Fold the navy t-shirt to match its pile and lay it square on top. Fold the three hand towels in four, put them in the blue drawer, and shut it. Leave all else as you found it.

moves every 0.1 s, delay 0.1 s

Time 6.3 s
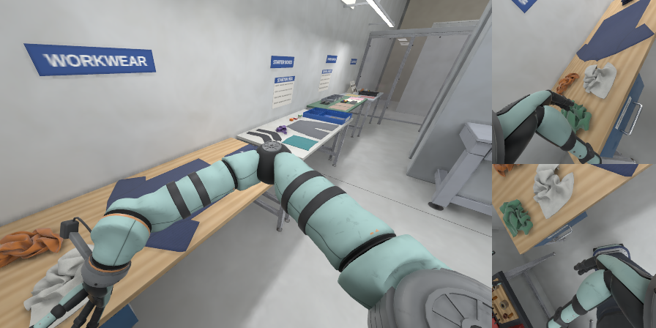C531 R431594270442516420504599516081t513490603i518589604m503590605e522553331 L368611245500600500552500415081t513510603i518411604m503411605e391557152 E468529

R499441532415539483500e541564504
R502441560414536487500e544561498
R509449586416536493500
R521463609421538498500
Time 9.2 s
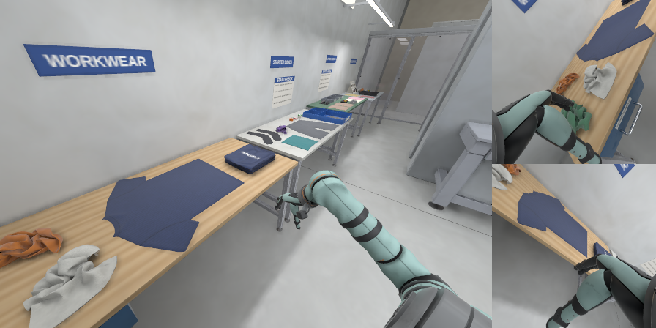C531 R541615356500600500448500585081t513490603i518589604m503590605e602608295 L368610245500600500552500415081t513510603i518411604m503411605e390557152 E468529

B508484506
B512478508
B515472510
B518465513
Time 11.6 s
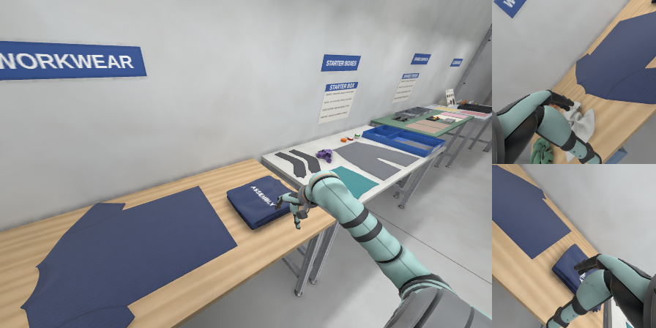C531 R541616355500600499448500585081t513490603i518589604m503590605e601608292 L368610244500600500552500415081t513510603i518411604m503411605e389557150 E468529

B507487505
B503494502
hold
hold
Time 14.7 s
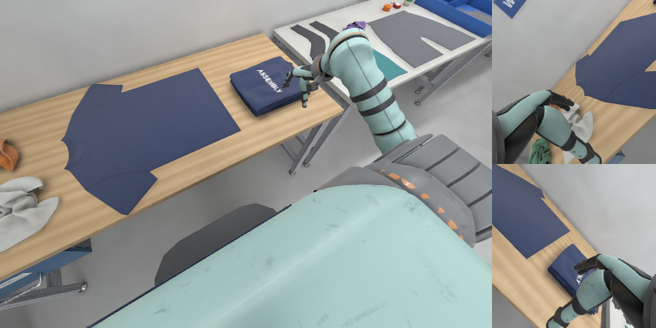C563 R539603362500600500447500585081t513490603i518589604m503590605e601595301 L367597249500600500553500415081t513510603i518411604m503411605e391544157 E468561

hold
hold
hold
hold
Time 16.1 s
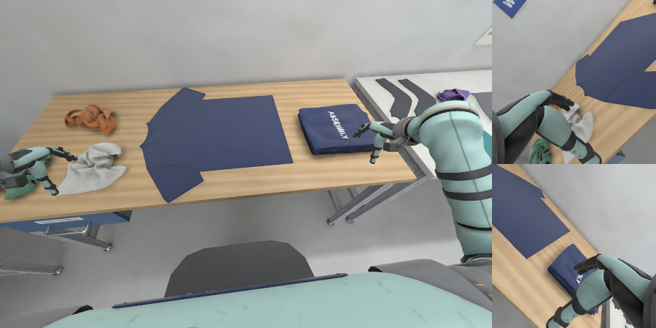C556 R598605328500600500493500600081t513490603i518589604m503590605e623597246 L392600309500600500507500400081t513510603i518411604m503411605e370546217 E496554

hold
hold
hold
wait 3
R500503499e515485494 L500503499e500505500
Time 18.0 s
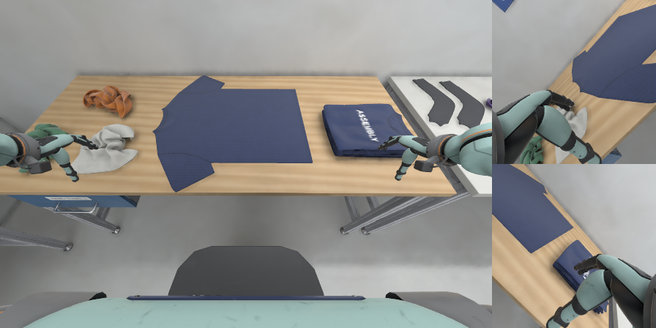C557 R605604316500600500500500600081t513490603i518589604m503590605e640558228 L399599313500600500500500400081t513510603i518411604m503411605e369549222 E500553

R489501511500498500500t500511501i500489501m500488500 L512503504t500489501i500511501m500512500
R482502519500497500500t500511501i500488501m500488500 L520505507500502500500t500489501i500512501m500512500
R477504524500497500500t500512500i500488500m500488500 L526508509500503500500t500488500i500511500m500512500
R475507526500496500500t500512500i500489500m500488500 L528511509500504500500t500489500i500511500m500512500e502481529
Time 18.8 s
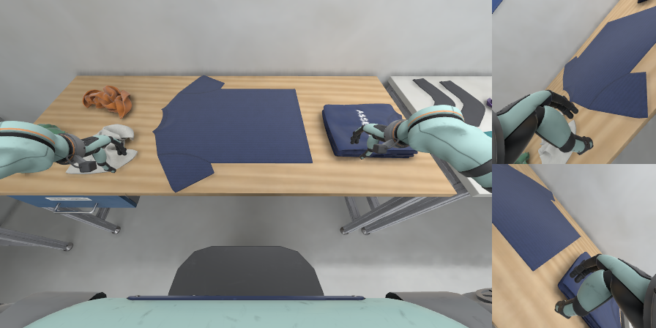C557 R589609333500600499491501600044t513511605i518567606m504568605e635570250 L415607318500600499493499400044t513489605i518433606m504432605e369547237 E500553

R476517522501495500500t501512498i500490498m500494499 L526520506500504500500t501489499i500510499m500506499
R478520521501494500500t500501500i500498500m500498500 L526522506500505500500t500499500i500502500m500502500
R480523519501494500500t500499500 L525525505500505500500t500492499i500505499m500504499
R483525517501494500500 L524527503501505499500t499504500i500496500m500499500
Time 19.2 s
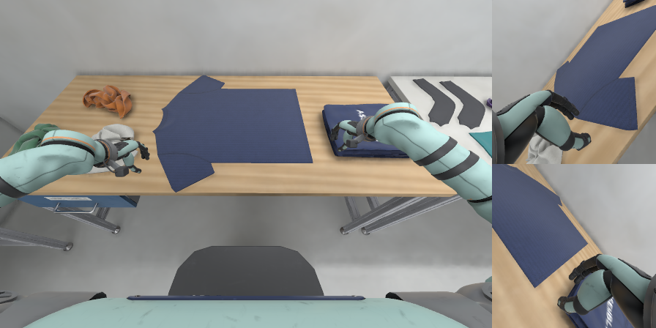C557 R579617343500600499483501599032t513518604i518561605m504564605e627580261 L427616322499600500486499401034t513483604i518438605m504435605e372566245 E500553

R484526515501494501500i500502500 L521528501501504499500
R486529511500496501500 L518530500500503500500
R489531509500498500500 L517532499500502500500
R492533507501499500500 L514533499
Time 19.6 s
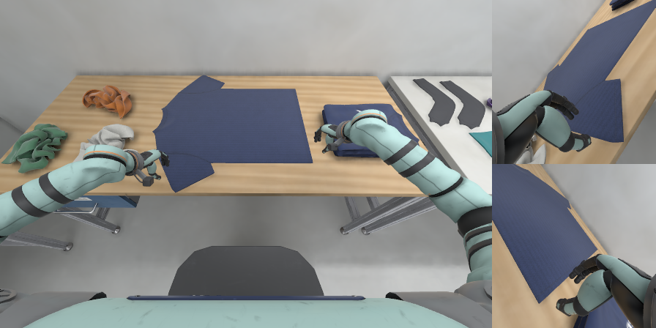C558 R572630350500600499475501597040t513513604i518565605m504566605e619588267 L437629323500600499480499402039t512486604i518435605m504435605e378581249 E500553

R494533505 L511533498
R495527502 L507527498
R497520500 L504518498
R499510499 L502509498
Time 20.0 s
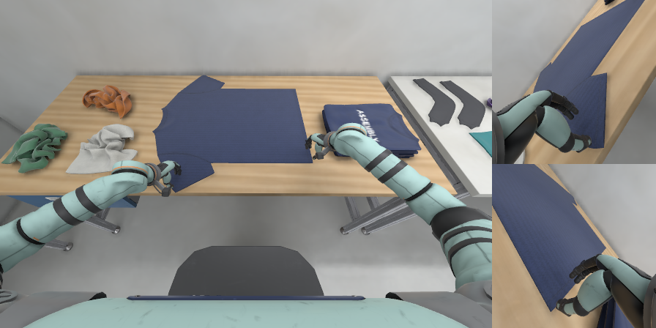C558 R568643353500600500474500597040t513513604i518566605m504566605e613595268 L442644323500600500479500402040t512487604i518434605m504435605e384591248 E500553

R500502499 L501502499
hold
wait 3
L500498499
R501497498 L500497498
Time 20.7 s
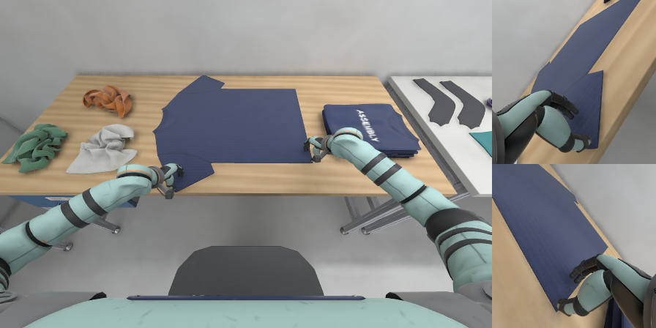C558 R568647353500600500474500597040t513513604i518566605m504566605e612596267 L442646323500600500479500402040t512487604i518434605m504435605e385593248 E500553

hold
R500498499
hold
hold
R499502501 L500502501
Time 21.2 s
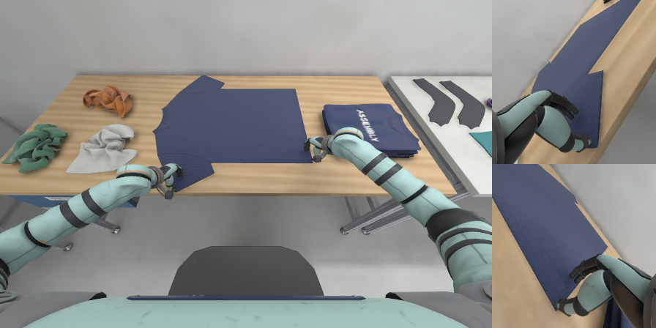C557 R568646353500600500474500597040t513513604i518566605m504566605e613596267 L442646322500600500479500402040t512487604i518434605m504435605e385593248 E500553

R499505503 L500505501
R500506504 L500506501
R500505503 L500505501
R500502501 L501502501
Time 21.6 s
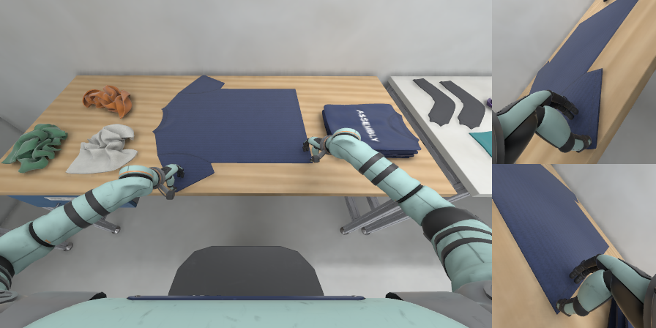C558 R568649355500600500474500597040t513513604i518566605m504566605e611597268 L442649323500600500479500402040t512487604i518434605m504435605e385594248 E500553

hold
L500499499
R500499499
hold
R500501499 L500501499
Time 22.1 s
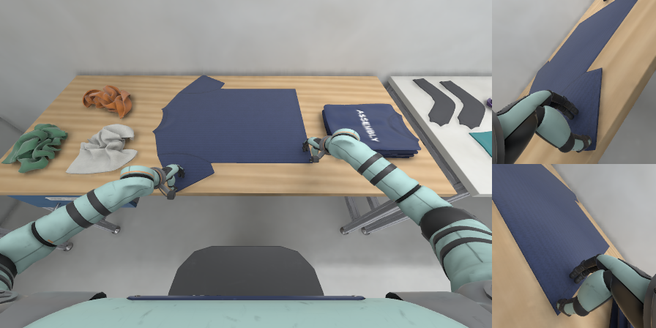C557 R568649355500600500474500597040t513513604i518566605m504566605e610597269 L442649324500600500479500402040t512487604i518434605m504435605e386594248 E500553

R500503499 L500503499
L500502499
hold
hold
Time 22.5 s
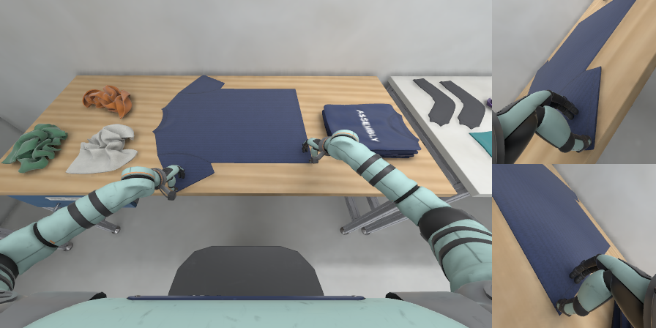C558 R568651355500600500474500597040t513513604i518566605m504566605e610597268 L442651324500600500479500402040t512487604i518434605m504435605e386595248 E500553

R500500499 L500500499
R500501500 L500501499
R500501499
hold
R501500499
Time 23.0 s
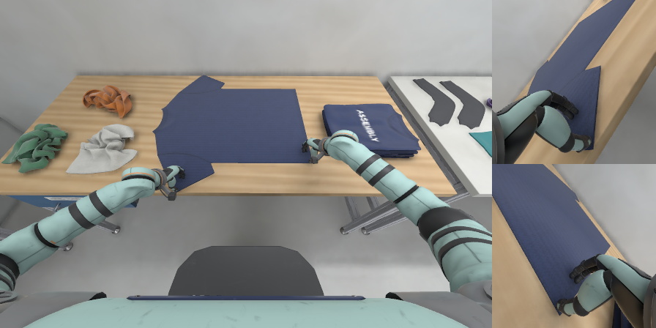C557 R568651355500600500474500597040t513513604i518565605m504565605e610598269 L442651324500600500479500402040t512487604i518434605m504434605e386595248 E500553

hold
hold
R500500499501500500500 L500500499501500500500
R500501499502500500500 L500501499502500500500t501500500
L500500499502500500500
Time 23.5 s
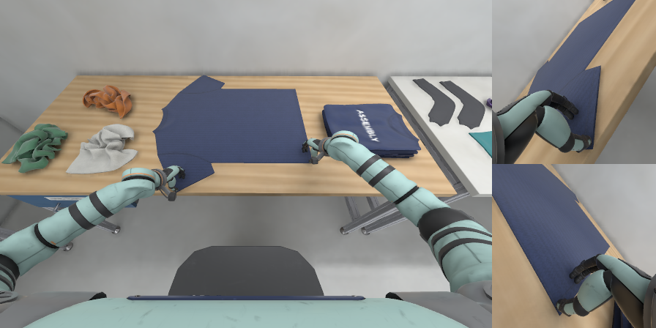C557 R568651355500600501474498597040t513513604i518565605m504565605e610598268 L442651324500600501479501402040t512487604i518434605m504434605e386595248 E500553

hold
Rt499499500
hold
Lt500501500
Rt500502500i500499500m500499500 Lt500499500i500502500m500501500
Rt500505500i500495500m500495500 Lt500495500i500505500m500504500
hold
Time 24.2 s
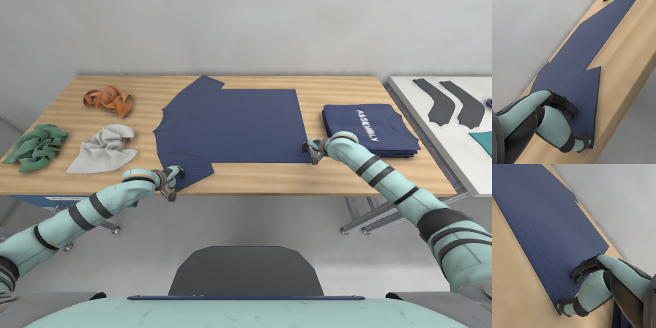C557 R568651355500600502474498597040t513513604i518565605m504565605e610598268 L442651324500600502479502402040t513487604i518434605m504435605e386596247 E500553

Ri500495500m500495500 Li500505500m500504500
Rt500504500i500495500m500495500 Lt500496500i500505500m500504500
Rt500504500i500495500m500495500 Lt500496500i500505500m500504500
Rt500504500i500495500m500495500 Li500505500m500504500
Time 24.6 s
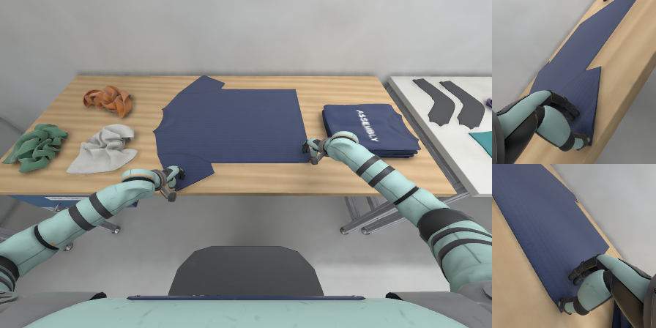C557 R568651355500600502474498597031t512516604i518560605m504560605e610598268 L442651324500600502479502402032t513484604i518440605m504439605e386596247 E500553

Rt500504500i500495500m500495500 Lt500496500i500505500m500504500
Rt500504500i500494500m500495500 Lt500496500i500505500m500504500
Rt500505500i500494500m500495500 Lt500496500i500505500m500504500
Rt500505500i500494500m500495500 Lt500495500i500506500m500504500
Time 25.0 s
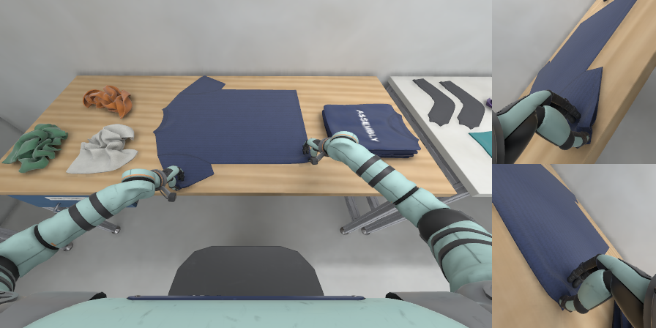C557 R568651356500600502474498597023t512520604i518555606m504555605e610598268 L442651324500600502479502402024t513481604i518445605m504443605e386596247 E500553

Rt500505500i500494500m500495500 Lt500495500i500506500m500505500
Rt500505500i500493500m500495500 Lt500495500i500506500m500505500
Rt500505500i500493500m500494500 Lt500495500i500507499m500505500
Rt500505500i500492499m500494500 Lt500495500i500507499m500505500
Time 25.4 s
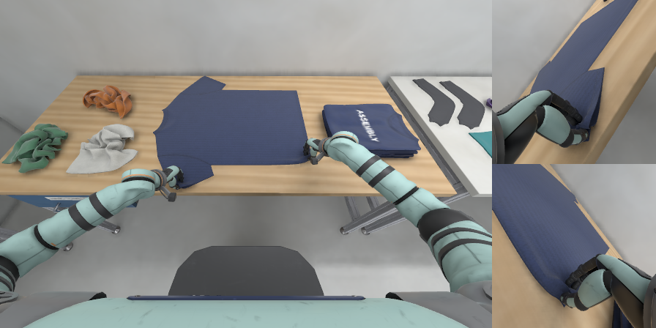C557 R568651356500600502474498597012t512525605i518549606m504550606e610598268 L442651324500600502479502402014t513477605i518451606m504449605e386596247 E500553

Rt500505500i500492498m500494500 Lt500495500i500507499m500505500
Rt500506500i500493498m500494500 Lt500494500m500505500
Rt500507499m500494499 Lt500494500i500505499m500505500
Rt500505499i500498499m500498499 Lt500494500i500505499m500506500
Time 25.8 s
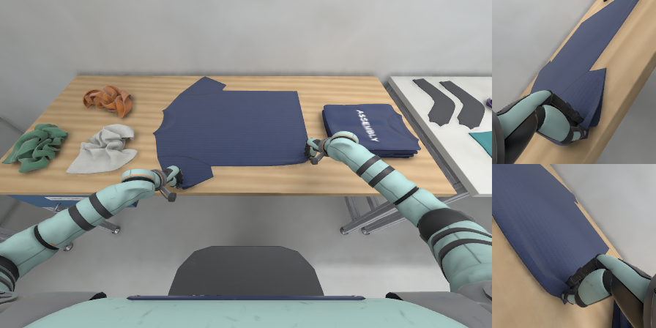C557 R568651356500600502474498597002t513528605i518542605m504544606e610598268 L442651324500600502479502402004t512472605i518457606m504454606e386596247 E500553

Rt501514496i498492497m500494497 Lt500493500m500506500
Rt502525490i497485493m501491495 Lt500496499m500506499
Rt504534482i497479488m501487493 Lt501486495i498507497m500504497
R501501499t504534483 Lt503474489i497515493m501508495
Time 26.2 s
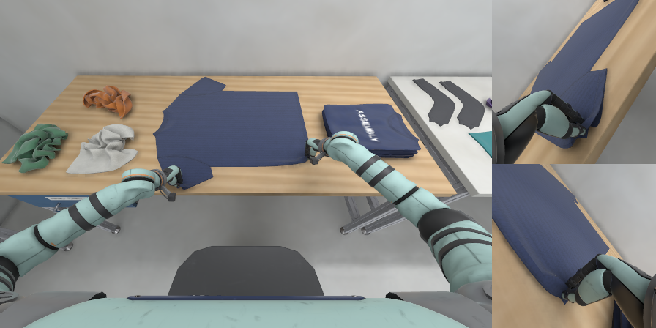C557 R568651356500600502474498597000t513529605i518540605m504542606e610598268 L442651324500600502479502402000t512470606i519459605m503459606e386596247 E500553

Lt505465482i496521488m501511493
hold
hold
hold
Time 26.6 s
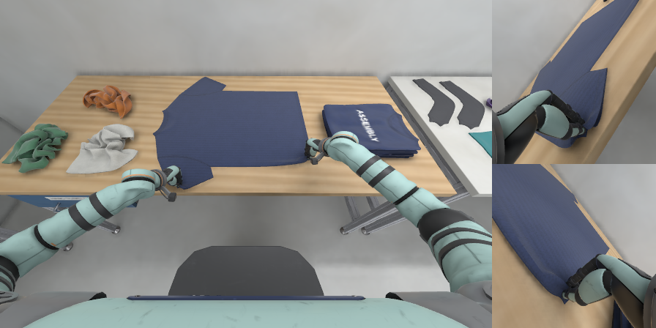C557 R568651355500600502474498597000t513530605i518541605m504543606e610598268 L442651324500600502479502402000t512468605i518460605m504459605e386596247 E500553

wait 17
R501499499 L500498500
R501496499 L500496499
R501492500 L500492499
R500488499 L500488499
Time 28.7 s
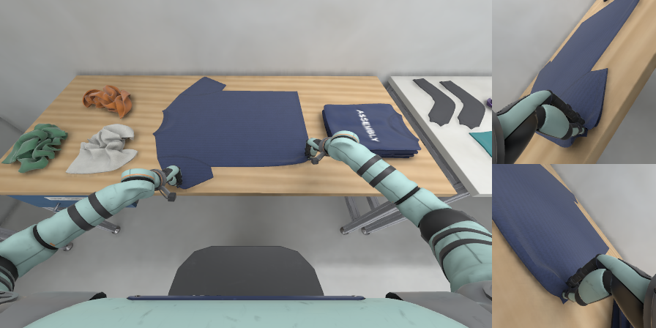C558 R568650355500600502474498597000t513530605i518541605m504543606e610598268 L442650323500600502479502402000t512468605i518460605m504460605e386595247 E500553

R500487498 L500487499
R500488498 L500487499
R500490499 L500490499
R500492500 L500493499
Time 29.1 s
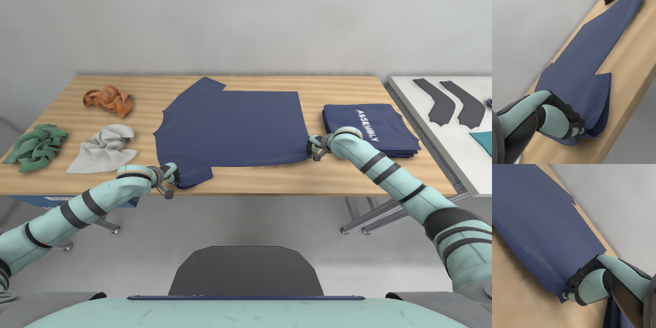C557 R568645355500600502474498597000t513530605i518541605m504543606e612596268 L442645324500600502479502402000t512468605i518461605m504460605e385593247 E500553

L500495500
hold
hold
L501499498
R500498498
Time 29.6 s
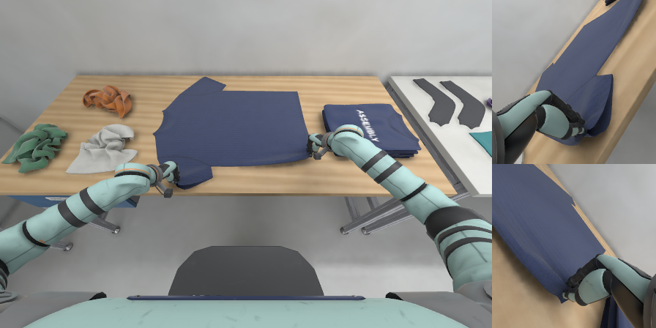C558 R568644355500600502474498597000t513530605i518541605m504543606e612595268 L442644324500600502479502402000t512468605i518461605m504460605e384593248 E500553

R500498495 L500499495
R501499491501500500500 L500499491
R501500486 L500499487501500500500
R500499483501500500500 L500499483
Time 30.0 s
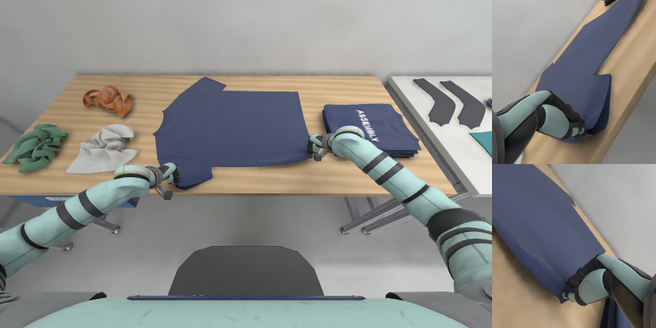C558 R568644353500600502474498597000t513530605i518541605m504543606e613596266 L442644322500600502479502402000t512468605i518461605m504460605e384593246 E500553

R500500482501500500500 L500499481501500500500
R500500482 L500499481
R500500482501500500500 L500499482501500500500
R500500482 L500499482
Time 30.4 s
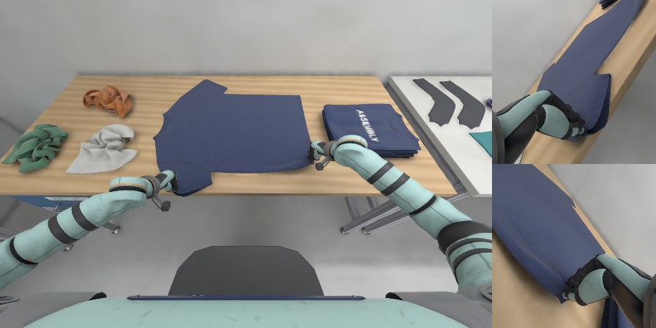C557 R568645346500600504474496597000t513530605i518541605m504542606e616597261 L442644314500600504479504402000t512468605i518461605m504460605e382592240 E500553

R500500482 L500499482501500500500
R501500482501500500500 L500499481
R500500482 L500499481501500500500
R500500482501500500500 L500499482
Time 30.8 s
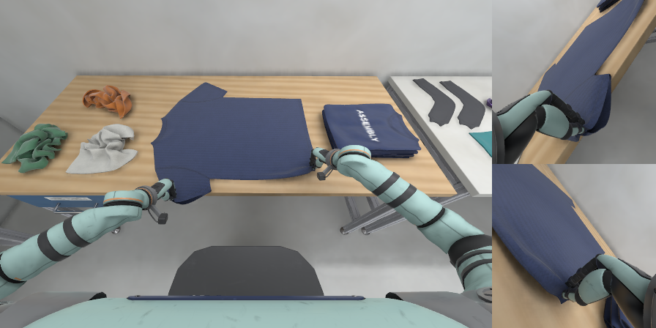C557 R568645338500600506474495596000t513530605i518541605m504543606e619598254 L442644307500600505479505402000t511468605i518461605m504460605e381592233 E500553

R500500482 L500500482
R500500482501500500500 L500500482501500500500
R500500482 L500499481
R500499482 L500499481501500500500
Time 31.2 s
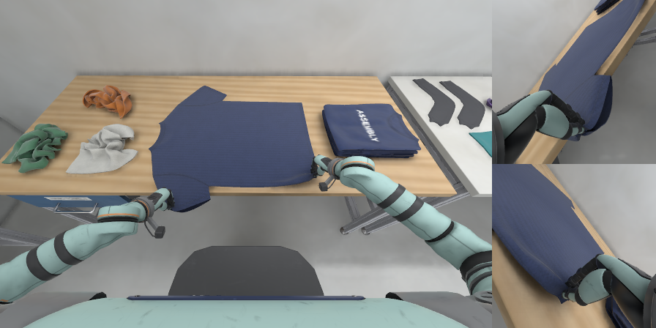C557 R568646331500600507474493596000t513530605i518541605m504543606e621598248 L442645299500600507479507402000t511468605i518461605m504460605e381591226 E500553

R500500482501500500500 L500500482
R500500482 L500499482501500500500
R500499485 L500499485e498494489
R500499490 L500499489
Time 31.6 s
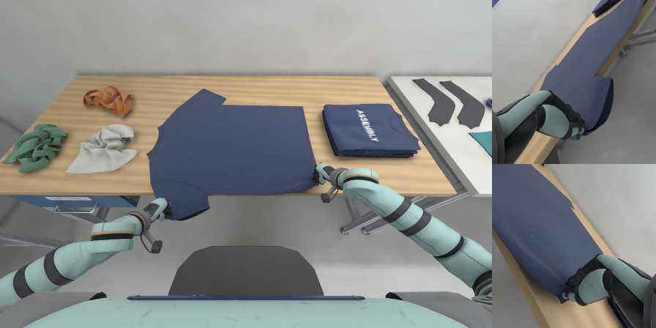C557 R568646323500600508474492596000t513530605i518541605m504543606e622598241 L442645291500600508479508402000t511467605i518461605m504460605e380589219 E500553

R500499495
R500499498
hold
hold
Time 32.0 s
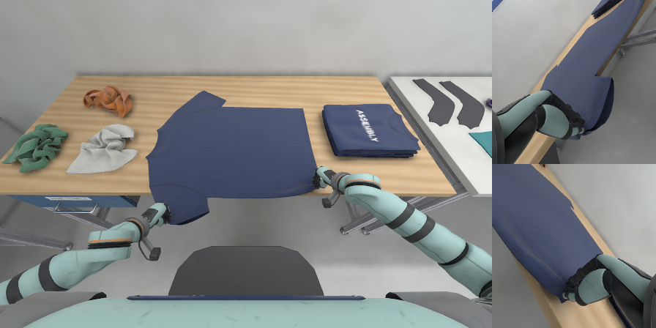C557 R568646321500600508474492596000t513530605i518541605m504543606e623598239 L442645289500600508479508403000t511468605i518461605m504460605e380588217 E500553

hold
hold
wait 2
R500497500 L500494500
R500496500499501500500 L500488501
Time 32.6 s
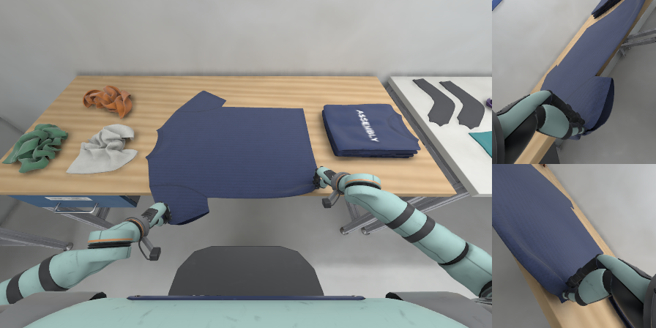C557 R568646321500600508474492596000t513530605i518541605m504543606e623598239 L442645289500600508479508402000t511468605i518461605m504460605e380588217 E500553

R500494501497501500500 L502483503499499500500e501503501
R500493501496501500500 L501483504e523529476
R501495501497501500500 L499489502e527531470
Le514513485
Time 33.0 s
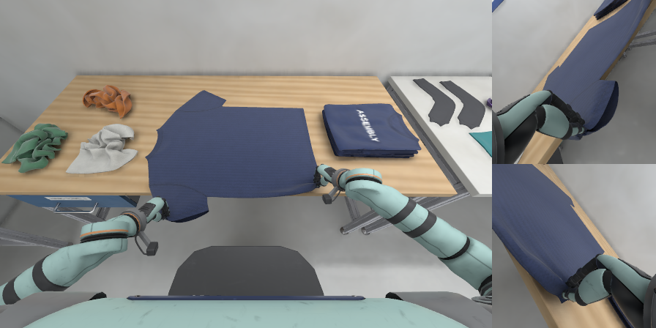C558 R568644321500600504476496597000t513530605i518541605m504542606e623597241 L442638290501600507480507402000t511467605i518461605m504460605e383592214 E500553

R500497499
R499498499
hold
hold
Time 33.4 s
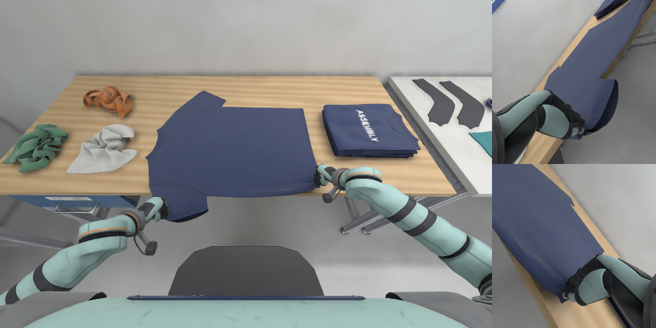C557 R568644321500600503476497597000t513530605i518541605m504543606e623597242 L442638291500600507480507402000t511467605i518461605m504460605e387596210 E500553

R500499500
hold
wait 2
R500497500499500500500 L500496503
R500496501498501500500 L500492508
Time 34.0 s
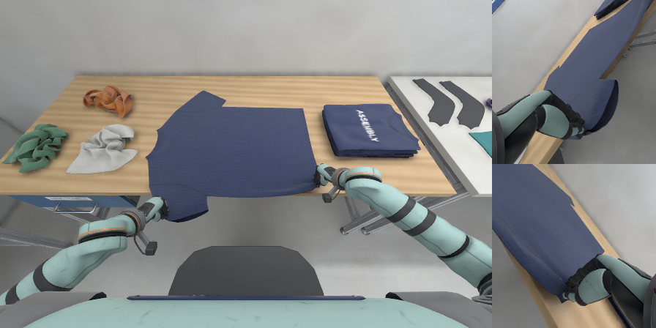C557 R568644322500600503476497597000t513530605i518541605m504542606e623597242 L442638291500600507480507402000t511467605i518461605m504460605e387596210 E500553

R500494502497501500500 L500489514
R500493503496501500500 L501487517501500500500
R500493504496502500500 L501485518501501500500
R500493504496502500500 L500484519
